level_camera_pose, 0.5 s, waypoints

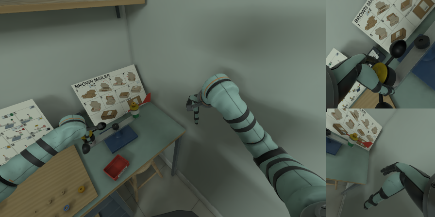R 124 383 384, 0 100 -1, -18 1 98, 81, tips 13 -10 103, 18 89 104, 3 90 105. L -365 546 378, -1 100 0, 61 0 -79, 66, tips 12 0 104, 20 -79 106, 6 -79 105. Base. Camera 685, 1 68 73, 100 -1 0
R531596346500600499482501598081t500500500i500500500m500500500 L409637345499600500561500421066t500500500i500500500m500500500 B500500500

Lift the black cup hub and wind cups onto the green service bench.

L409636345499600500561500421049t500491500i500508500m500510500
